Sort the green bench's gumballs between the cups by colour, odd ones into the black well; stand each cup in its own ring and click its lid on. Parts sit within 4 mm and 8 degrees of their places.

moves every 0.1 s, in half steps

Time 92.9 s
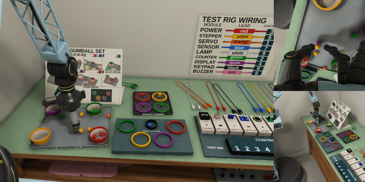C532 R430649425500600500456500590028t500473676i530625657m500525679r470624657e424474379

hold
R500500500
hold
R500504500
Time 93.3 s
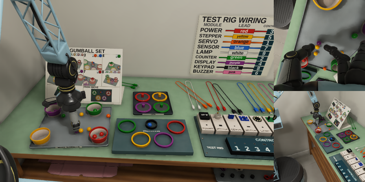C532 R430649425500600501456499590028t500473676i530625657m500525679r470624657e424474379

R501516501
R503528500
R503534500499500499500
R503528500t500503500m500497500
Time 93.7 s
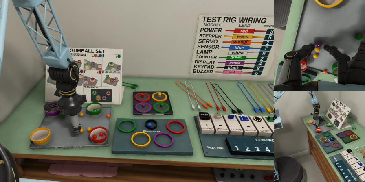C532 R430655426500600500456500590028t500473676i530625657m500525679r470624657e424478382

R501520501t500506500m500494500
R500510500
R500504500t500506500m500494500
Rt500506500m500494500
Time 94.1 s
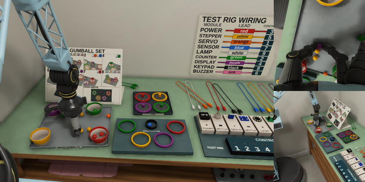C532 R430657426500600500456500590016t500479676i530625657m500519679r470624657e424480384

Rt500506500m500497500
Rt500503499i500499501m500495498r500499501
R501498499t500505497i500494505m500489495r500496504
R500482500t500507496i500493506m500485493r500493506
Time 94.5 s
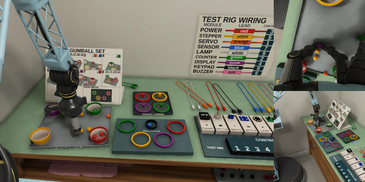C532 R430657426500600500456500590014t500480676i530622659m500517678r470622659e424480384

R497460503500502500500i500493506m500486494r500492506
R481436518500512500500t500509497i500492506r500492506
R461430532500522500500i500492506r500492506
R438450554500532500500i500492506r500492505
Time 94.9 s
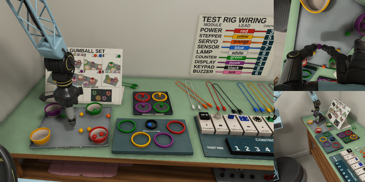C532 R425644430500600500466500594013t500480676i530613667m500517678r470612667e420473377

R423482567499538501500i500492505r500492505
R417502576499540501500i500492505r500492505
R417508576500540500500i500494504r500492505
R419508572501540499500i500494503r500492505e420550509
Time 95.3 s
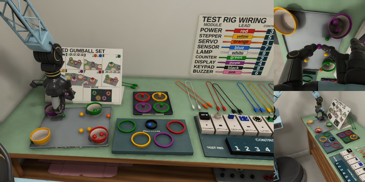C532 R408644445500600499495501600013t500480676i530604672m500517678r470602673e405480378

R421508569501538499500i500496502r500493504e425552509
R432508560501532501500e441546507
R448504547501526501500i500497501r500498501e459536505
R465502531501518501500e475524504
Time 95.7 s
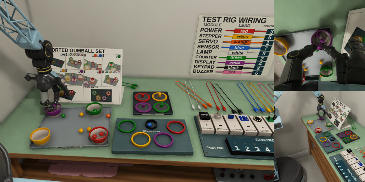C532 R395645457500600499517501599013t500480676i530599675m500517678r470597676e392490380

R478502520501510501500i500497501r500499500
R492502509i500496501
hold
R500498500503500500500i500498501m500487496r500498500
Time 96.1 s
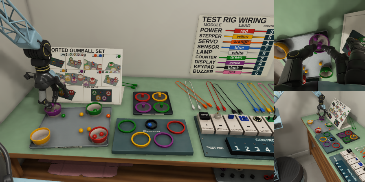C532 R394646458500600500520500598013t500480676i530594676m500517678r470596676e390492380

hold
hold
R501510499t500507497m500490496
R501518499497500500500t500502499m500497498
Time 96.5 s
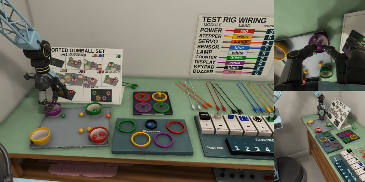C532 R394646459500600501520499598013t500480676i530594676m500517678r470594676e390492380

R501516499t500499500m500500499
Rm500501500
Rt500499500
Rt500499500m500501500
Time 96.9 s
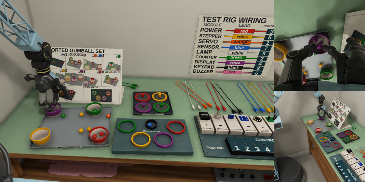C532 R394648458500600499520501598017t500479676i530594676m500519678r470594676e390493381

Rt500497500m500503500
R501498499t500494500i500510495m500506500r500510495
R508488494500496500500t500495500i500519490r500519490
R519478485500492500500i500520488r500518490
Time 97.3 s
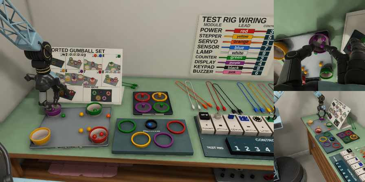C532 R395647458500600499518501598027t500474676i530608670m500524679r470607670e390493381

R542480468500480500500i500516489m500501500r500518488
R562492452500468500500i500512490r500512491
R575504444500460500500i500509493r500509493
R576508443500460500500r500506496
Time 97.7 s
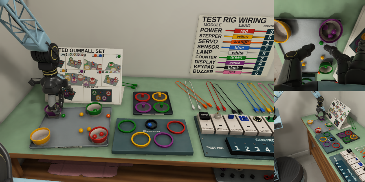C532 R407646448500600500495500600028t500473676i530623658m500525679r470622659e400484380

R575508441500460500500
R575510441500460500500i500500499r500501499
R573510443499460499500
R571510446499462499500i500501499r500502498
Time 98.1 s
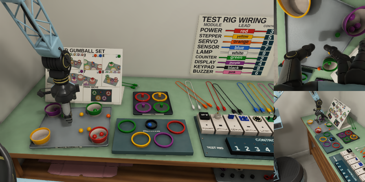C532 R422648436500600500467500594028t500473676i530623657m500525679r470622660e415478380

R562508452497468500500
R554506457499472501500
R543504466500478500500
R533504474500484500500
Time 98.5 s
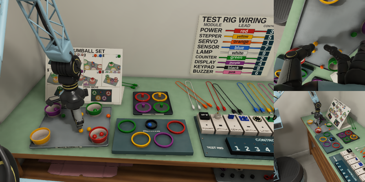C532 R433649428500600500449499586028t500473676i530625657m500525679r470623659e427475380

R522504482499490499500
R515502490499492499500
hold
R501500499
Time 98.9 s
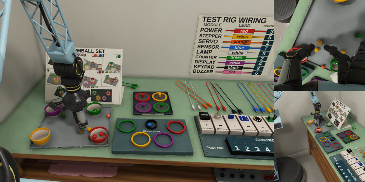C532 R435649426500600500445500583028t500473676i530625657m500525679r470623659e430474380

hold
hold
R499514501
R499530501
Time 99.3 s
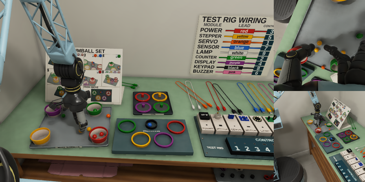C532 R435651426500600500445500584028t500473676i530625657m500525679r470623659e430475380

R499536501e498526523
R497528500t500502500m500497500r500502498e499522518
R499518499t500506500m500494500e500514511
R500512500m500494500e503508506
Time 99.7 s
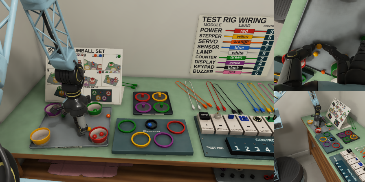C532 R435657426500600500445500584022t500476676i530625657m500521679r470622659e429480384

Rt500506500m500494500e501504501
Rt500506500m500494500
Rt500501499m500498499
Rt500503498i500498502m500493497r500502498
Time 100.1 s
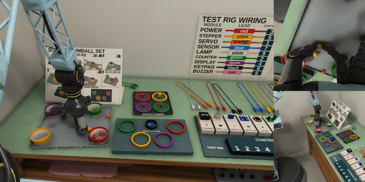C532 R435657426500600500445500584016t500479676i530625657m500519679r470622659e429480384

R499498499t500506497i500493506m500488495r500498502
R493484496t500508497m500487495r500494505
R479470491500502500500i500492506r500492507
R447460480501506501500t500508497i500492506r500492506
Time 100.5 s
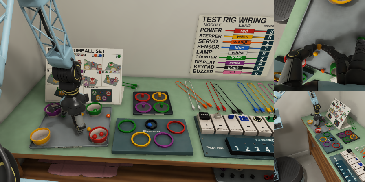C532 R432653425500600500446500584014t500480676i530616664m500517678r470614666e428478382

R414462468500510500500i500492506r500493505
R396464465500510500500i500492505r500494504e417470454
R391470463500510500500i500492505r500495504e415474453
R401474465499510501500i500492505r500496503e425480454
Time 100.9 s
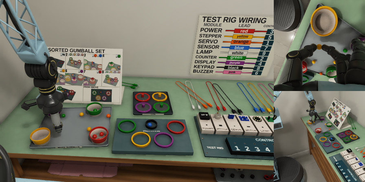C532 R411646418500600501452499588014t500480675i530607670m500517678r470608670e413471373

R411480466499508501500i500492505r500498501e434486459
R427488475500506500500i500493504r500501499e450490469
R444498480500504500500e460498481
R467508488r500498501e477506495
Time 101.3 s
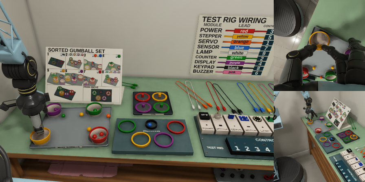C532 R398644413500600500456499590014t500480675i530599675m500517678r470607670e402469366

R486512495
R496510499i500498500r500496502
Rr500496502
Ri500498501r500497502
Ri500498501r500496502
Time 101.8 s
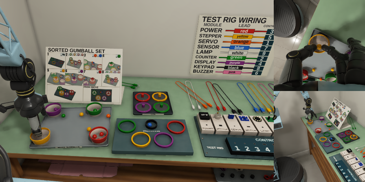C532 R396646412500600500456500590014t500480675i530597675m500517678r470602674e400470367

R501500501t500506498m500491496r500497501
R501506501t500502499i500500499m500497499r500500499
R500512500t500499500i500501499m500501500r500503498
R500510500
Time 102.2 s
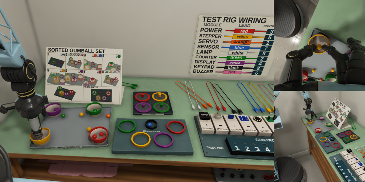C532 R396647412499600500456500590016t500479676i530596675m500518678r470600674e401471368

R500504500t500499500m500501500
Rt500499500r500501500
Rt500497500m500503500
Rt500495500i500510495m500505500r500507496
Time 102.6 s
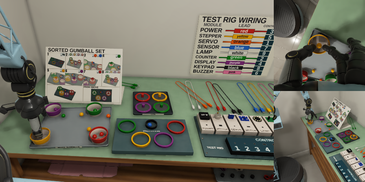C532 R396648412499600500456500590019t500477676i530596675m500520678r470603673e401472368

R501498501499502499500i500515492r500514491
R505490513499506499500i500516490r500515490
R508484529500510500500i500515490r500513490
R519486562500522500500i500512492r500509493
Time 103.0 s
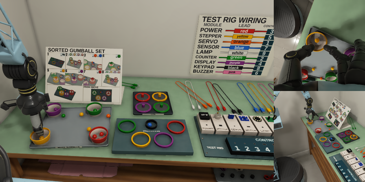C532 R397646415500600500460500591027t500473676i530613665m500524678r470618663e400471368

R529492588500534500500i500508494r500506495
R530500605500540500500i500506495
R530502605500540500500r500502498
R530502597500536500500
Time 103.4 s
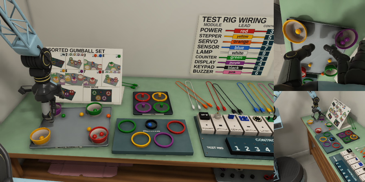C532 R403645435500600499485501599028t500473676i530623658m500524678r470624658e400478374

R526504586503532500500e492542531
R522510570503526500500r500503497
R514514552503520500500
R509516531501514501500
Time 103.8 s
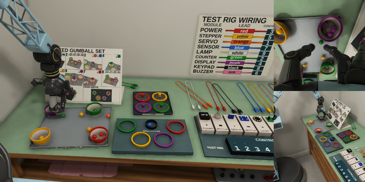C532 R407648451500600500506500600028t500473676i530624657m500524678r470622659e399486381

R506516514
R501510501501502499500
R500502500501500499500
R499498499
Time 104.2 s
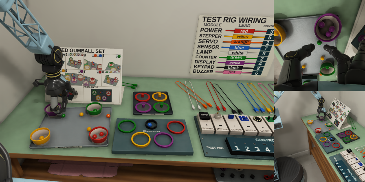C532 R408649452500600500508500600028t500473676i530624657m500524678r470622659e398489382

hold
R500502500
R497514500
R497528500
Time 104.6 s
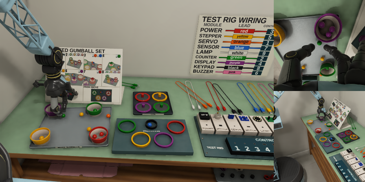C532 R407650452500600500508500600028t500473676i530624657m500524678r470622659e398489382

R497534500
R497530500t500501500m500497499r500502498
R499520499t500505500m500494499
R500510500
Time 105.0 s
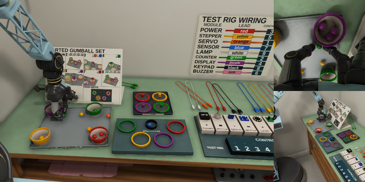C532 R407657452500600500508500600022t500475676i530624657m500521678r470621660e398493385

R500504500t500505500m500496500r500503497
Rt500505500m500496500
Rt500504500m500496500
Rt500499500m500499500
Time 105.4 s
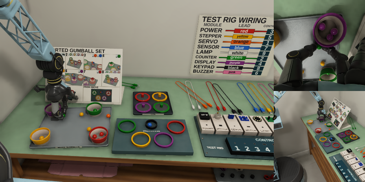C532 R407657452500600500508500600015t500480676i530624657m500518678r470621660e398494385

R503498500t500502499i500499501m500496498r500503497
R510486501t500505498i500494505m500491497r500500499
R523470505500502500500t500508497i500493506m500489496r500496504
R557460513501506501500i500492506r500494505
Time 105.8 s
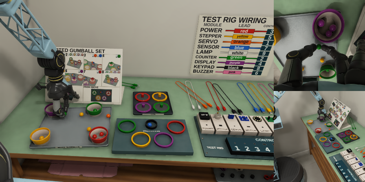C532 R410653453500600500509500600013t500480675i530619662m500516677r470617664e399492385

R588460520500510500500t500508497i500492506m500490496r500494505
R608464525499510501500i500492506r500494505e554486510
R605468528499510501500i500492505r500495504e554492513
R595474524500510500500i500492505
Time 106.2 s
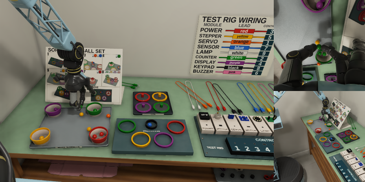C532 R428646457499600500515500599012t500480675i530610668m500516677r470611669e410488386

R584482519500508500500i500492505
R568492515500506500500i500492505r500499501
R551500513500506500500i500492504r500499501
R531508508
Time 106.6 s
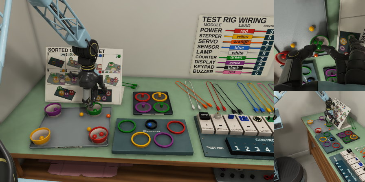C532 R444645461499600500521500598012t500480675i530599675m500516677r470608670e419488389

R513510504
R503508500501500499500i500496501
hold
hold
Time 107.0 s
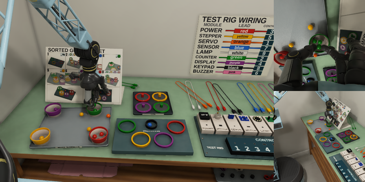C532 R445646461500600500521500598012t500480675i530594676m500516677r470607671e420489389

hold
R499506501t500504499m500495498
R496512504499500499500t500499500m500499500
Rm500501500
R499504501t500499500
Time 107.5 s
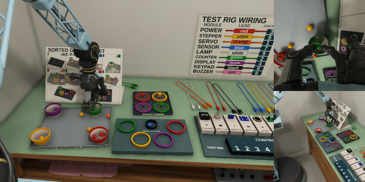C532 R444648461500600500521500598015t500479676i530593676m500517678r470607671e419491390

Rt500499500i500501500m500501500
Rt500499500i500503499m500502500r500501499
Rt500495500i500504498m500506500r500502499
R500500497t500496500i500513493m500506500r500509493
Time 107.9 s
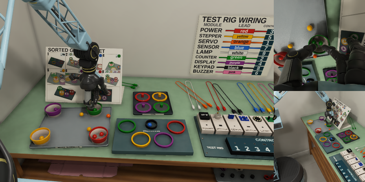C532 R444648461500600500521500598019t500477676i530594676m500519678r470608670e419491390

R500492489500504500500i500525485r500511492
R499484475500510500500t500498500i500525485r500510492
R500484450500524500500i500522484m500501500r500509492
R499492428500534500500i500513489
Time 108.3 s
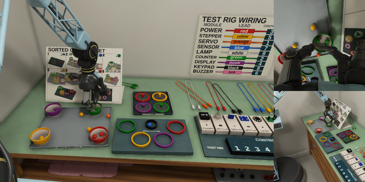C532 R444645456500600500529500596027t500474676i530622659m500524678r470618663e418487387

R498498415500540500500i500503497r500503497e481466471
R499502414499540501500e481470474
R499506419497538500500r500503497e485476478
R499508428499534499500r500505496e491480480
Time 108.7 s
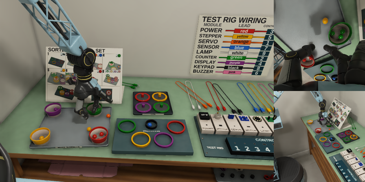C532 R444646439500600500555500584027t500473676i530623659m500524678r470616665e415480382

R498510441500528500500e493488487
R499514455499520501500r500506495e496496496
R499516475499512501500r500505496e500504503
R500516489499506499500r500505496e502508507
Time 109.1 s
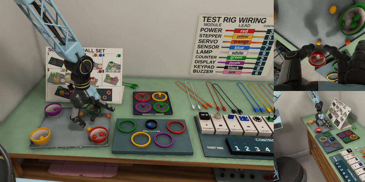C532 R444648429500600500567500575027t500473676i530622659m500524678r470620661e414479380

R500508497e500506506
R500502500500500500500e500504503
Rr500502498
hold
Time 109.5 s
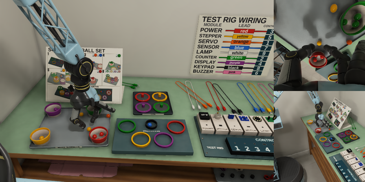C532 R444649429500600500568500573027t500473676i530622659m500524678r470623659e414479381

R500502500
R501516499
R501530499
R503534500
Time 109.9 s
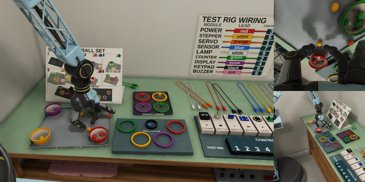C532 R444652429500600500568500574027t500473676i530622659m500524678r470623659e415481383

R503528500t500501500i500502498m500499500r500502498
R501518499t500505500m500496500
R499512499
Rt500505500m500496500
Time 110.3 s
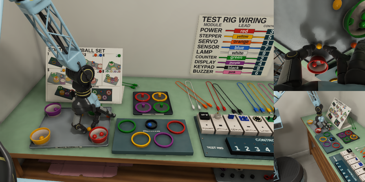C532 R444657429500600500568500574021t500477676i530621660m500521678r470622659e417484385

R500500500t500505500m500496500
Rt500504500m500496500
Rt500501500m500499500
R500498500t500502499m500496498r500502498
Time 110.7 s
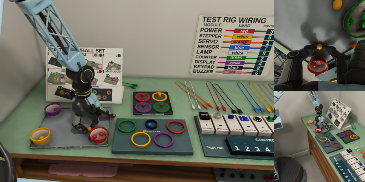C532 R444657429500600500568500574016t500480676i530621660m500519678r470622659e417484385

R500482500t500505498i500499500m500491497r500499501
R496460499500498500500t500508497i500495504m500488495r500494505
R480438492500488500500i500493506r500492506
R459432486500478500500t500508497i500494504m500489496r500491507
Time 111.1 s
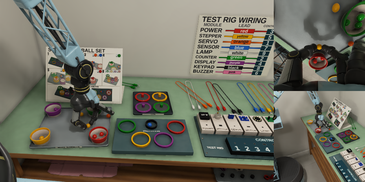C532 R443650428500600500565500576014t500480676i530614666m500517677r470617664e415479381

R436450478499468499500i500495503r500492506
R419478473499462499500i500496503r500492505
R411500471499458499500i500492505r500496502
R410506470499458501500i500494504r500498501
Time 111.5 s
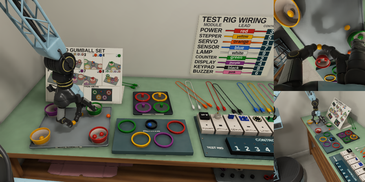C532 R427644423501600500544500590014t500481675i530608670m500517677r470607671e408472372

R410506470499460501500i500498501r500495503e461496480
R410508470499460501500i500498501r500493504
R413508470500462500500
R421506473500464500500
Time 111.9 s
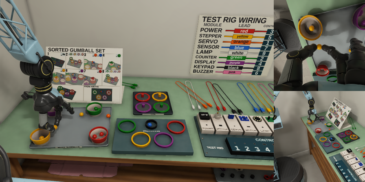C532 R411645418500600500520500598013t500481675i530604672m500517677r470602673e400471368

R434504476500470500500i500498501r500497501
R447504483499476501500
R466504490499484501500
R479502494500490500500i500498501r500497501
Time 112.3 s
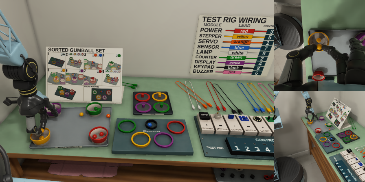C532 R398646413500600499498501600013t500481675i530602673m500517677r470598675e396471366

hold
R496500499
Ri500498501r500498501
hold
